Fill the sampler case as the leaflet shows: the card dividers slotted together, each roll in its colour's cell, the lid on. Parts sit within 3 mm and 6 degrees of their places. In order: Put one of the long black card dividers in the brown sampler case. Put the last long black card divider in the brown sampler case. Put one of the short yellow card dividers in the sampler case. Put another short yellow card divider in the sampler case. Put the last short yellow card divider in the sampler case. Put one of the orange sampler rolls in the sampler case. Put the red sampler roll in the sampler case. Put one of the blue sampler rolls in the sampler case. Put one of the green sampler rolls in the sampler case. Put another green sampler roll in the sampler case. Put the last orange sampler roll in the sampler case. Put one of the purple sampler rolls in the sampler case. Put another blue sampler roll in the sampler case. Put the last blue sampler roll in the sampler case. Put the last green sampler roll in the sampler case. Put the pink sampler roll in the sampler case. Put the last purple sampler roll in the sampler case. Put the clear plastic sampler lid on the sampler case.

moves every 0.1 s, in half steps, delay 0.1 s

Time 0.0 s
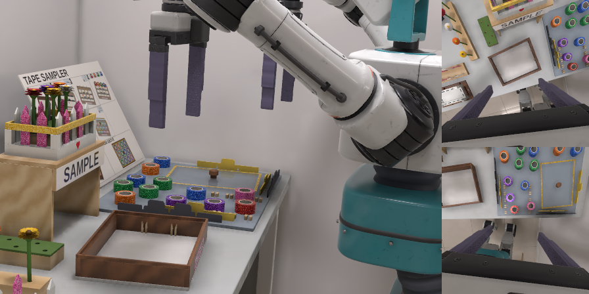C513 R531555600500600500536500593128e581501654 L484553526500600500536500593128e500499454

hold
R500494500 L500494500
R500482500e500482500 L500482500e500482500
R500466500e500464500 L500466500e500464500
R500454500e500456500 L500454500e500456500
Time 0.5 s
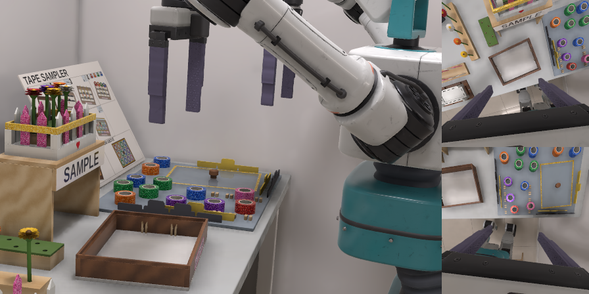C513 R531551600500600500536500593128e581497654 L484549526500600500536500593128e500495454

R500450500e501456498 L500450500e501456503
R500454500e501458498 L500454500e502458501
R500460500e500462500 L500460500e500460500
R500464500e499462502 L500464500e498462499
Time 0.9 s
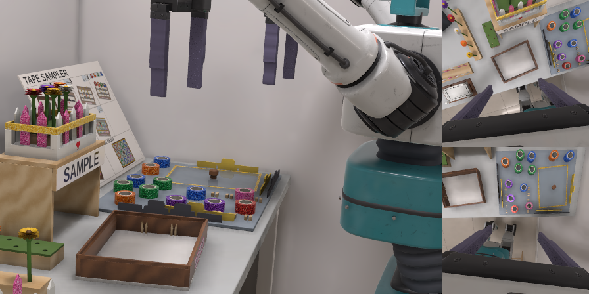C513 R531541600500600500536500593128e582488654 L484539526500600500536500593128e501486454

R500472500e499462502 L500472500e497464497
R500486500e499476502 L500486500e499476497
hold
hold
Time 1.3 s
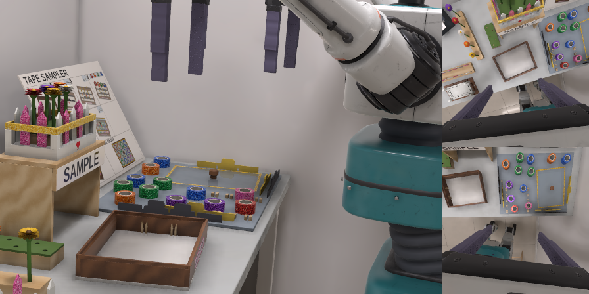C513 R531537600500600500536500593128e581483654 L484535526500600500536500593128e500481454

L500498500
hold
hold
B499500507
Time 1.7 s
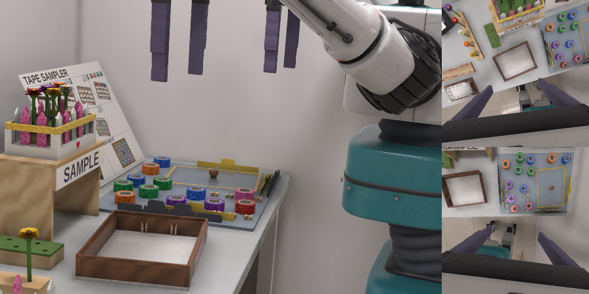C513 R531537600500600500536500593128e581483654 L484535526500600500536500593128e500481454

B498500519
B497500534
L500500496 B495500548
R499500497 B494500558
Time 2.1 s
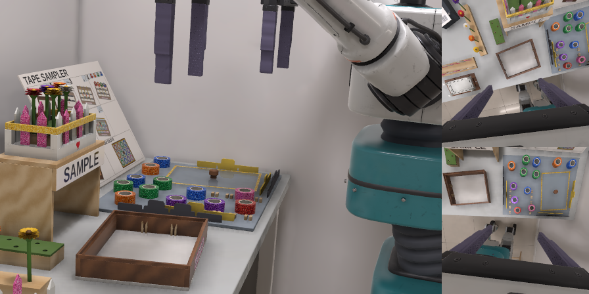C513 R526537593500600500527500596128e571483652 L486535515500600500527500596128e509481445

B493499566
B493499571
R500500500 B493500572
B493500570
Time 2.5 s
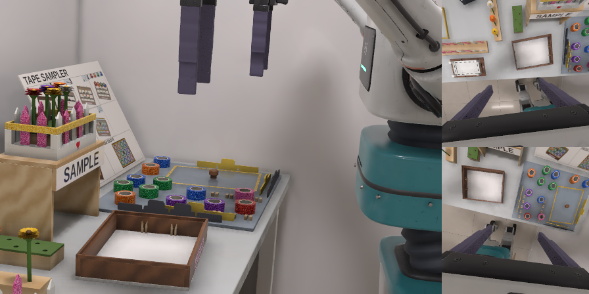C513 R518537577500600500506500600128e549483643 L495535492500600500506500600128e532481428

B494499565
B495499557
B495500545
B496500532
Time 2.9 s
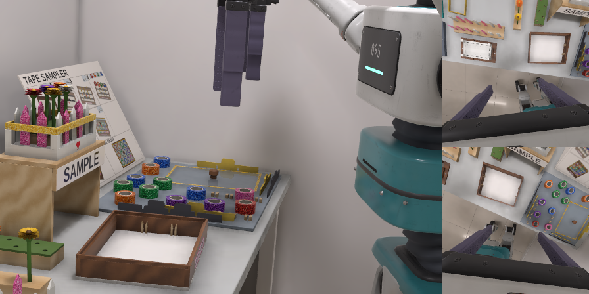C513 R513537562500600500489500599128e532483633 L505535474500600500489500599128e554481418

B498500518
R501500503
R499500504 L497500503
hold
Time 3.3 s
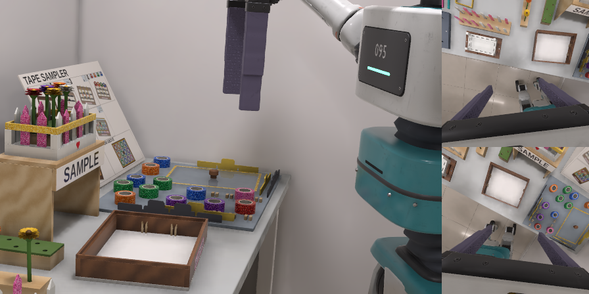C513 R513537559500600500486500599128e530483631 L508535472500600500486500599128e557481417

hold
hold
R500524500500500500460 L518500498
R499550502500500500460 L539500500
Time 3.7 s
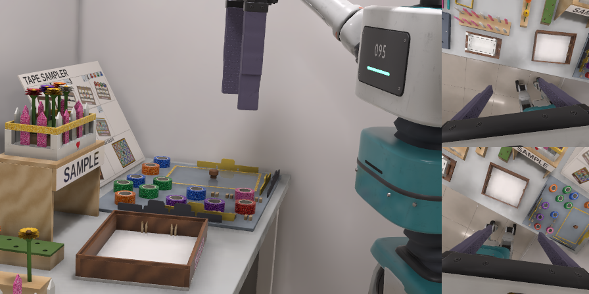C513 R513539559500600500486500599128e529484632 L509535472500600500486500599128e558481416

R499572508500500500460 L554500499
R498588516500500500460 L559500497
R495594528500500500460e501542530 L548500497
R492590542500498500460e512544541 L532500500
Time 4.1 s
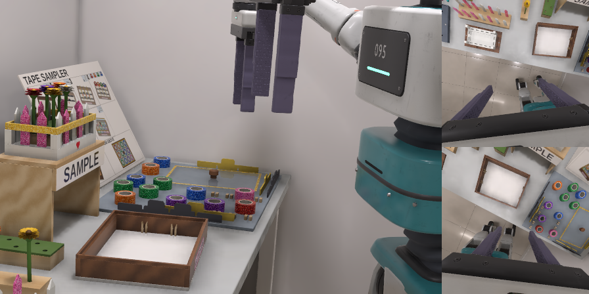C513 R512557563500600500486500599055e528492636 L520535471499600500485500599128e564482412

R488576558500486500460 L517500500
R486562570500474500477
R484550580499468502500
R482540590499466502500
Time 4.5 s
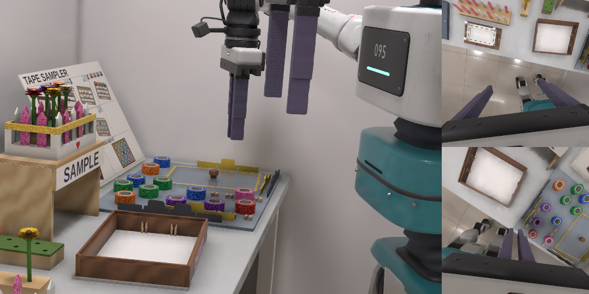C513 R509571578500600499470501595012e535504648 L522535471500600500486500599128e565482411

R484528597502468501500
R485518599502470501500
R487516600502470501500
R491518601502468501500
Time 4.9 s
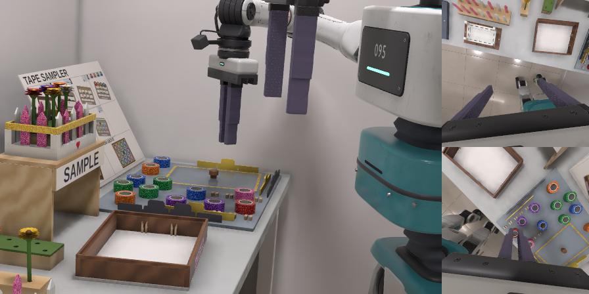C513 R506577599500600499448501586012e551515659 L522535471500600500486500599128e565482411

R500520601502468501500
R508522600502468501500
R515526598502468501500
R522528597502468501500e578542509
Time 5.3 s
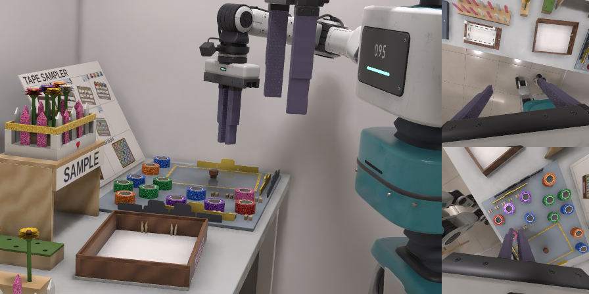C513 R508582621500600499429501570012e569524665 L522535471500600500486500599128e565482411

R530530593502468501500e580544505
R536532589502468501500e580546499
R544534586503468499500
R548534581502468501500
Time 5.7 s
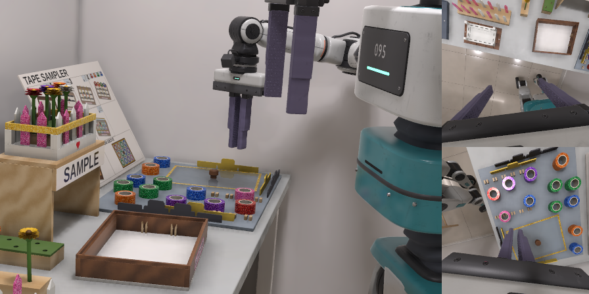C513 R516589641500600499414501551012e586534665 L522535471500600500486500599128e565482411

R552536580502470501500 L500500500
R552536580502470501500e569524482
R549534577502470501500e559522480
R546532569503474499500e550514483
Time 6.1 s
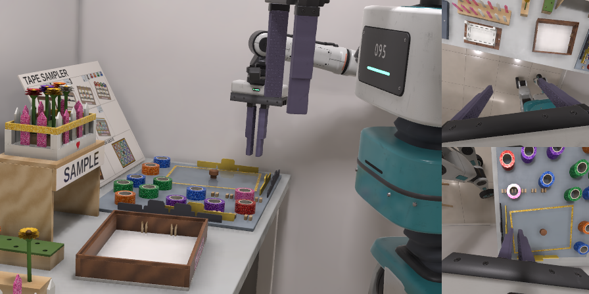C513 R527597658500600499405500531012e602540661 L522535471500600500486500599128e565482411

R536524551503480499500e535504488
R523516535502486501500e525504490
R511508517
R502502505
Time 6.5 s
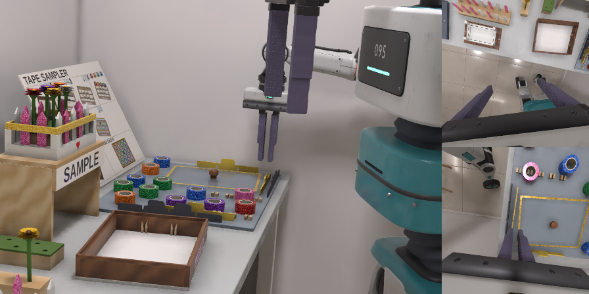C513 R533601666499600500402500520012e608541658 L522535471500600500486500599128e565482411

hold
hold
R519510496
R534522494501498498500
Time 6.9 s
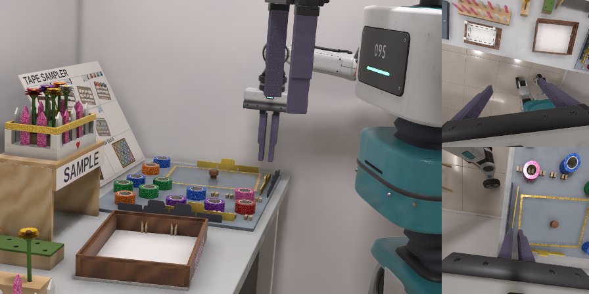C513 R534601666500600500402500520012e609541658 L522535471500600500486500599128e565482411

R532528495
R522532498e522510487
R511532498e514512491
R503526499
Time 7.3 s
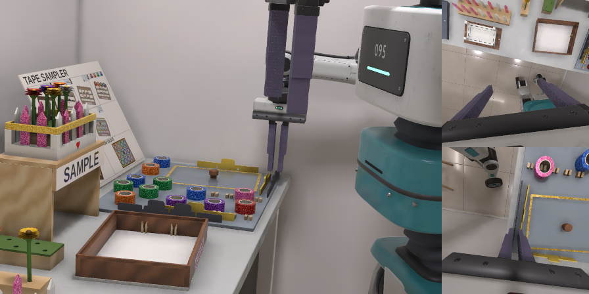C513 R540608665500600500402500519012e614542655 L522535471500600500486500599128e565482411

R500514500
hold
hold
R502500501500500500487
hold
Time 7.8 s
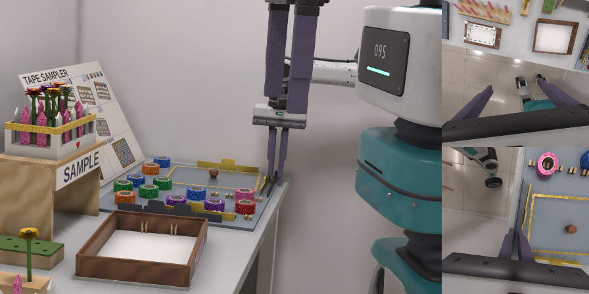C513 R540610665500600500402500519012e614543655 L522535471500600500486500599128e565482411

R500500500
hold
hold
hold
R500496500
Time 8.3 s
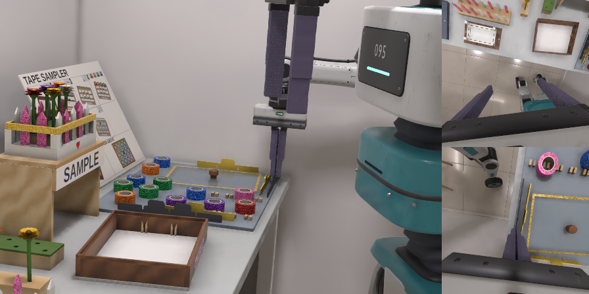C513 R540610665500600500402500519002e614542655 L522535471500600500486500599128e565482411

R500476500
R497452497
R490440477
R479440453e479476515
